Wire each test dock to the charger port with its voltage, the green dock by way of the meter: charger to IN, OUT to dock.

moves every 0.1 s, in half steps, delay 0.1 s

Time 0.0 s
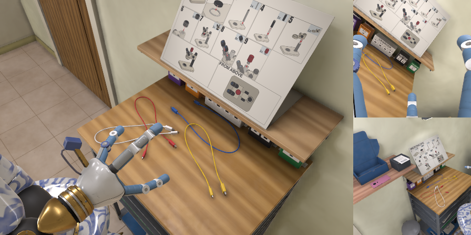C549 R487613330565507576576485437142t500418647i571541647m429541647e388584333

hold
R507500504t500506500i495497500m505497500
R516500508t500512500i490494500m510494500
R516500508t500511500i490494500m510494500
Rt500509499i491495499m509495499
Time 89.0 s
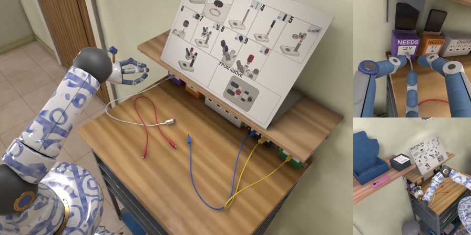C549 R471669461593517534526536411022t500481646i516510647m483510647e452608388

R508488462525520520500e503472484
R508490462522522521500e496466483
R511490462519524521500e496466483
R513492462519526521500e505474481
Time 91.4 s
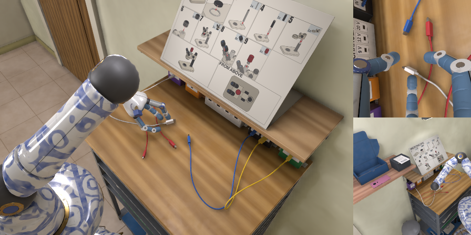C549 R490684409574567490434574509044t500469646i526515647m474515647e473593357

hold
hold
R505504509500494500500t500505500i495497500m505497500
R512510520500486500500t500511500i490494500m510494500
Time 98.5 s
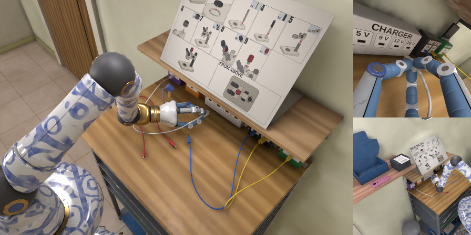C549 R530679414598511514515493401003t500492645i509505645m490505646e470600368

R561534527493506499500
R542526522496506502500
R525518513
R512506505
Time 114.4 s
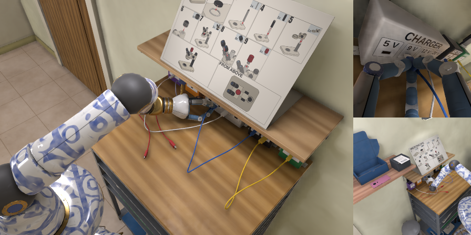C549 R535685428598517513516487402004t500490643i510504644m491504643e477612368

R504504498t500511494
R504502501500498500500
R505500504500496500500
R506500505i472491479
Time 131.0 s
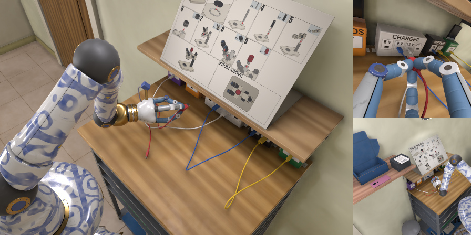C549 R509673418596510527526509404003t500494644i510505644m491505644e461593372

R555546569473502504500
R558542558479502506500e519544515
R554536542486502507500i472488479
R541524523493502505500
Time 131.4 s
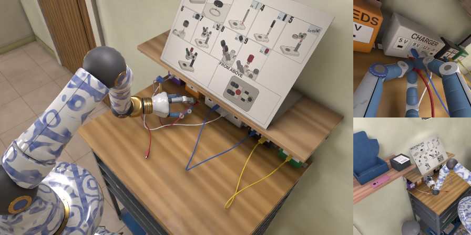C549 R520682431596516523525492403002t500495644i510505644m491505644e464603377

R525514510497502503500
R513506503499500502500t500515491i475489482m524490483
Rt500510494i480492487m519494488
hold
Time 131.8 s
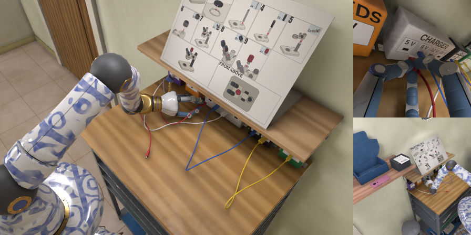C549 R525685433596518522524489403002t500495644i510506644m491505644e465605377

hold
R505500507500496500500i479493487m520493488
R510502516497494500500
R512502517
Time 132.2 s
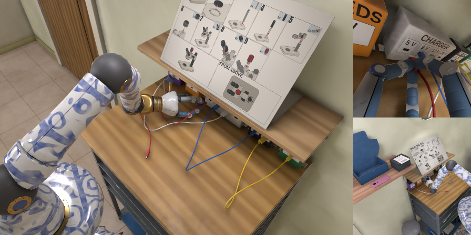C549 R526685434596518524526489404003t500494644i510506644m491506644e465605377

R508500512500498500500
R506500505i479492486m520493487
R504502501
R506502499t500510494
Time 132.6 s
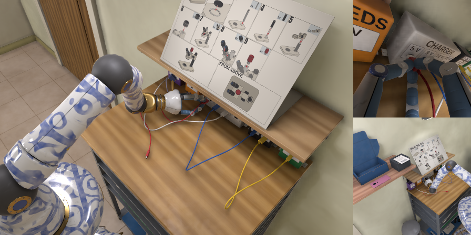C549 R527685437595518525527489404003t500494644i510506644m491506644e466606377

R506502499
R504502501500498500500
R505500504500496500500
R506500505500496500500i477491485m522492486
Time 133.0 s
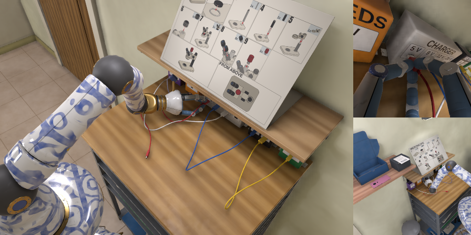C549 R528686437595518525528489405003t500494644i510506644m491506644e466606377

R506500505t500513492i475490482m524491483
R506500505500498500500t500515491i472488479m527489481
Rt500516490i471487477m528489479
hold
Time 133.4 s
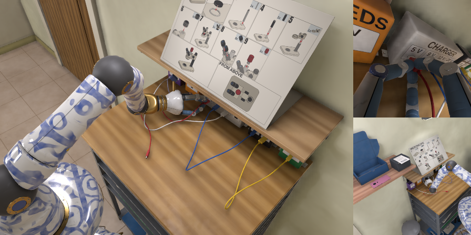C549 R528685437595518527529488405002t500495644i509506644m491506644e466606377

Rt500514491
hold
R507502504500498500500
R509504505502496501500
R512504505i472488478
R512504507500496500500
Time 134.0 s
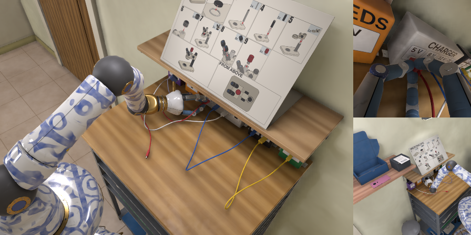C549 R529686437594518528530489405002t500496644i509506644m491506644e466606376

R514504509
R514504509500496503500t500518487i475484480m524485481
R514504509
hold
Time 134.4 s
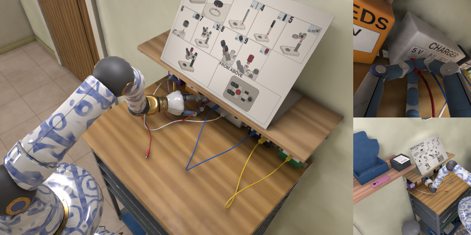C549 R529686437594518530532489406002t500497643i510506644m491506643e467606376

hold
R514506511502498501500
R515506513503496503500
R517506514503496505500
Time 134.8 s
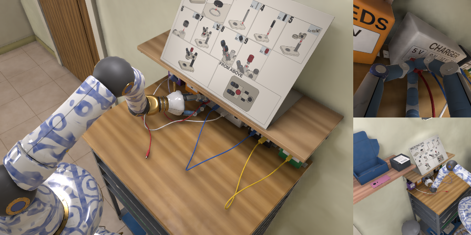C549 R529686438593518531533491406001t500497643i510506644m491506643e467606376

R519506515502496504500
R520506517502496504500
R520508517502494501500
hold
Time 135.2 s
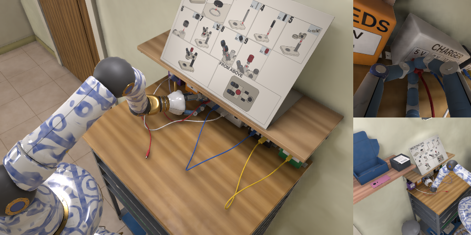C549 R530686439592519533535493407001t500497643i511505644m492507643e468606375

hold
hold
R506502505
R496500499t500512492i479489487m518488488
R496498499496498505500t500504497i492496496m507496496
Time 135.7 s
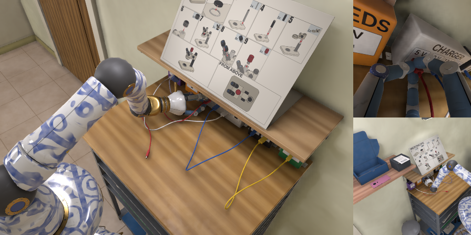C549 R530687439592519534535493407001t500497643i511504644m492507643e468606375

R499498502494500508500t500500499i500501500m500501500
R499498504494500508500t500500499i501501500m500501500
R499500504494498508500t500499499i502501499m500501499
R499498504495498506500t500498500i502500499m499500499
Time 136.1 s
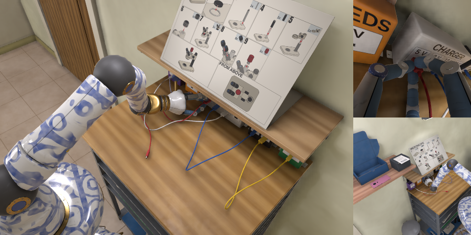C549 R529686439591524533536491407005t500496642i513506645m489509644e467603374

R499498504496500505500t500497500i502501499m498500499
R496498502
R493498499i500500501
R484498497i498499501
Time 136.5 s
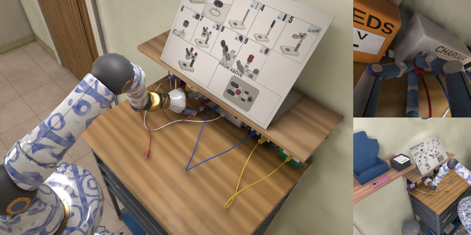C549 R528686439590528532536489407010t500493642i515507644m487509643e467602374

R475494495i498498500
R459488490t500496502i499500500m499500501
R444480483t500491503i501502501m498501502
R429466476t500491503i502503502m498500503
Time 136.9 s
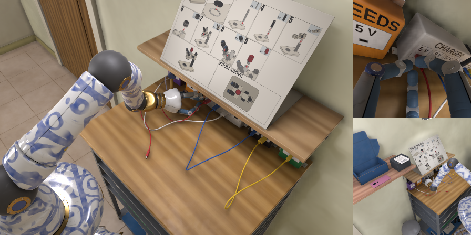C549 R522685438590528533537490408011t500491643i513506644m486509644e464598373

R422452472499502502500t500493502i503502502m498500502
R428442464501514506500t500496501
R439438458504526511500i502501501m499500501
R446446455507534514500
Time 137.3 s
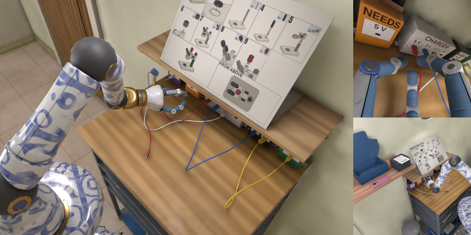C549 R507675431591530528531492405020t500482646i516509646m484509646e456586370

R447460454507536511500
R450472456505538509500t500499501
R455478460506540508500
R458482463509540505500
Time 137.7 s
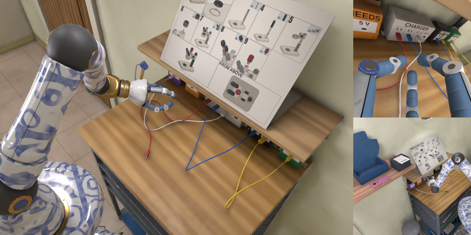C549 R496667421593536506507499400022t500481647i516509647m484510647e449580368

R460488464509540502500
R464492465508540499500
R467496468510538498500
R470498470511538496500
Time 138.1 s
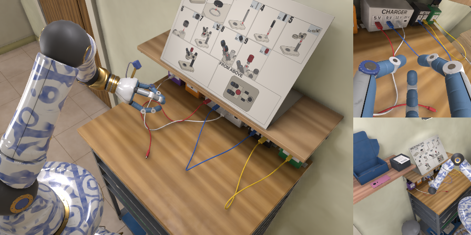C549 R488664413591538483480506402022t500481647i516509647m484510647e446581371

R473498473512538495500e502518520
R476500472512538492500e505520519
R481502476512534492500
R489500485507520495500
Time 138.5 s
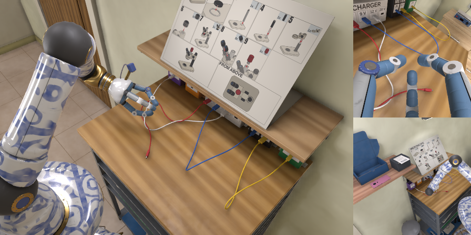C549 R482664406586537463455516412022t500481647i516509647m484510647e447584375

R495500493501508498500
hold
hold
R494502492507514495500e484500510
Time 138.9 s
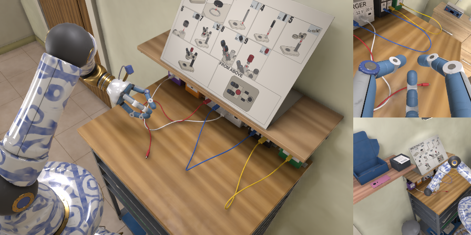C549 R481664405584536459450519415022t500481647i516509647m484510647e446585376

R486504483513528490500e479504516
R482504480515532489500e480506518
R485506480516532487500e479506516
R487508479516532487500e483506514
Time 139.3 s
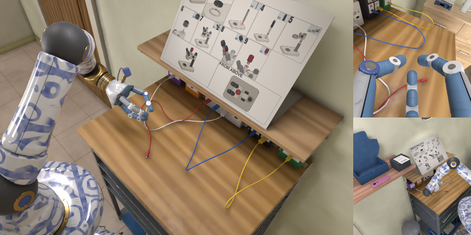C549 R478665401577535447437530428022t500481647i516509647m484510647e442586379

R487508481516532487500
R490508481517532486500
R491508482517530486500
R491508485517530486500
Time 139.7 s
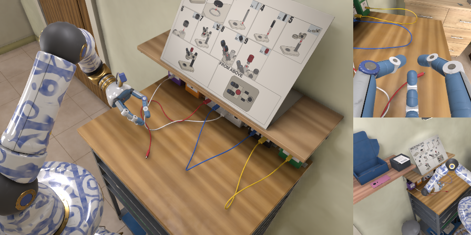C549 R475667396567535435427545449022t500481647i516509647m484510647e441588381

R491510485518530484500
R493510486518530484500
R494510485518530484500
R494512485518528484500
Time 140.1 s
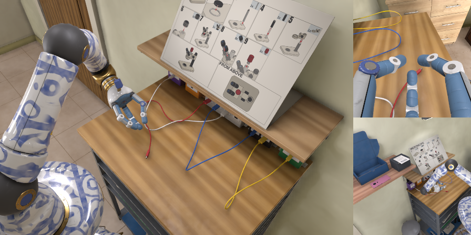C549 R473669393556538426424559472022t500481647i516509647m484510647e442589382

R496514486520528482500
R496514489520528482500
R497512487520528482500t500498500i502501500m498501500
R499512489520526482500t500492500i507504500m493504500
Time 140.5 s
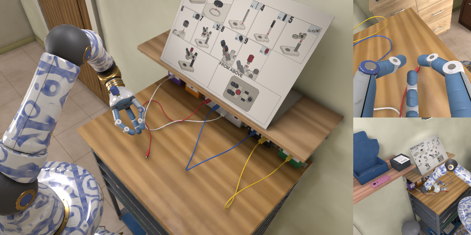C549 R472672390545542422429571497022t500481647i517509647m484510647e443589381

R499514489520526482500t500489500i509506500m491505500
R499516489522526482500
R500516490522526482500
R502514491522526482500m498501500
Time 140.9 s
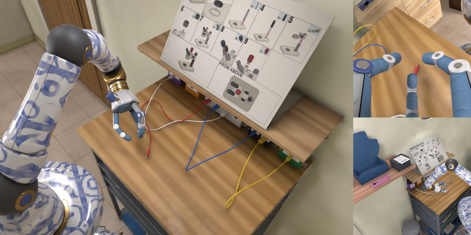C549 R472676388536549421441578522042t500470647i525515647m475514647e444588380

R501516493521524481500
R501516493521524481500
R501516493522524482500e507490485
R502516494525524482500e507486482
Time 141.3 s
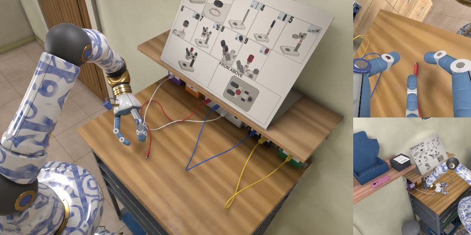C549 R472680387530557424458580544044t500469647i526515647m474515647e445586378

R501516496525522482500e503486484
R501514498520518485500
R501510498513512490500
R500504500508506494500
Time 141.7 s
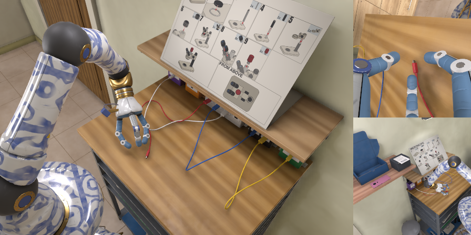C549 R472683386526566429475575561045t500469647i526515647m474515647e445584375

hold
hold
R501500498
hold
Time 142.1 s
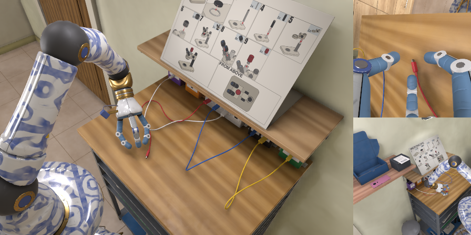C549 R472684386526567430478574563045t500469647i526515647m474515647e445583375

hold
R511504499500508500500t500507500i495497500m505497500
R524510499502516501500t500512500i490494500m510494500
R534516500500524503500t500504499i496497499m504497499
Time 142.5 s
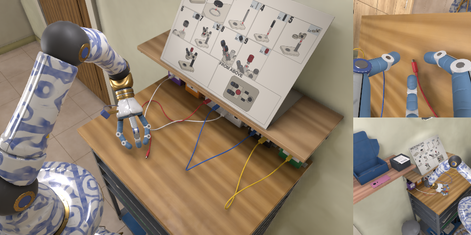C549 R473684386523567429480574564038t500473647i524514647m476514647e447585375

R533520498502528501500t500508496i489493495m511494495
R528520497502532501500t500504500i496498500m504498500
R520520498502530501500t500505499i495497498m505497498
R511522496502520501500t500507498i491495496m509495496
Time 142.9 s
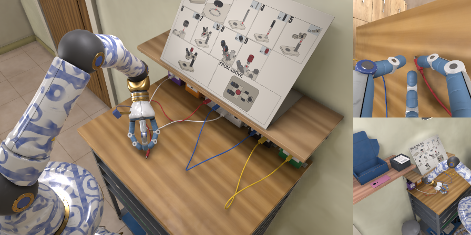C549 R479688385507568427493574567019t500482646i515509645m485509645e454591376

R505522497500510500500t500499501i501501501m499501501
R503518497t500502499i497498499m503498499
R501512498t500497502i505503503m495503503
R498506499m495503503
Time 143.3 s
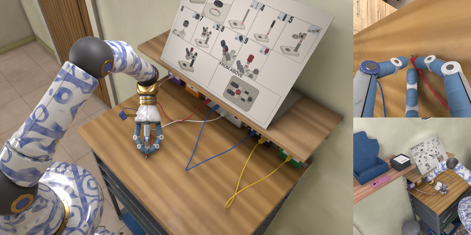C549 R480693385502568427498574568012t500485645i511507644m489506644e456594377

Rm495504503
Ri502501501
R500502500t500502500i500500501m500501501
Rt500505500i497499501m503499501
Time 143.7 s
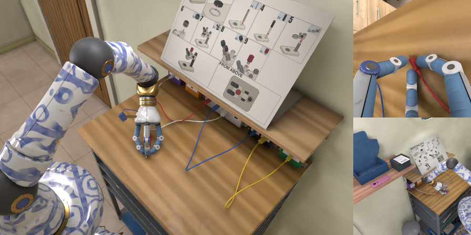C549 R480693385502568427498573568017t500483646i514508646m486507646e456594377

Ri497499501
R500502500t500505500i496499500m504499500
Rt500505500i496498500m504499500
Rt500505500i496498500m504499500
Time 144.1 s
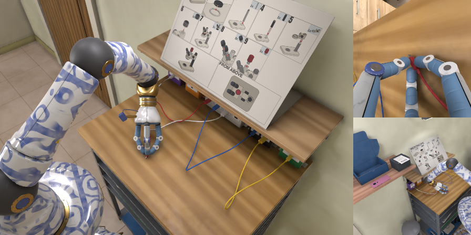C549 R480693385502568427497573568007t500489646i511505647m489505646e456595377

Rt500505500i500501500m500502500
Rt500500499i498500499m502501499
Rt500505497i490496495m509496495
Rt500510494i483492490m516492491
Rt500514492i480490487m519490488
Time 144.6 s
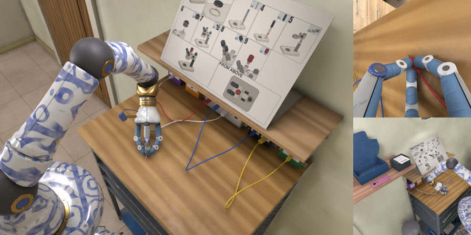C549 R480693385502568427497573568004t500492646i510504646m490504646e456595377

hold
R502502501t500511493
Rt500511494
R500502503m518492489
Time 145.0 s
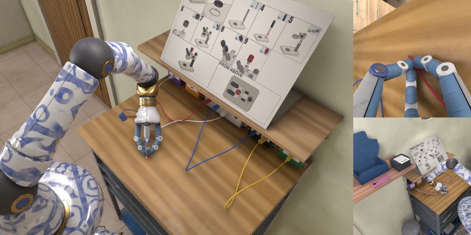C549 R480693385502568426497574568001t500494645i509504646m491503645e456595378

hold
hold
R500504503
hold
Rm519494488
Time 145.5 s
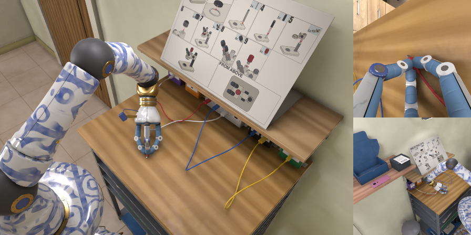C549 R480693385502567426498574567001t500493645i509503646m491502646e456595378

R502502501
R502496501
R500488503
R500476503i480493487
R499470504
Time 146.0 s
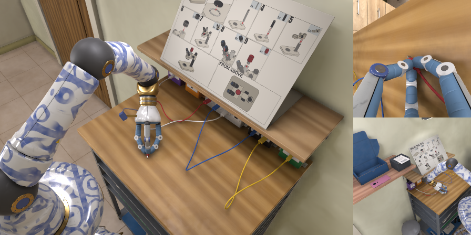C549 R480692386502568427497574568000t500494645i510503646m492503646e455594377

R500480503
hold
hold
hold
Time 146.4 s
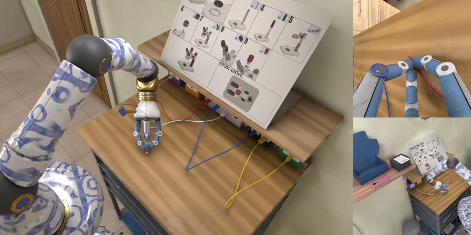C549 R480688386502568427497573568000t500495645i510503646m492504646e455592376

R499488502499490502500
R499476504496480505500t500510494i479493487
R499464507492474506500
R500458510488468508500
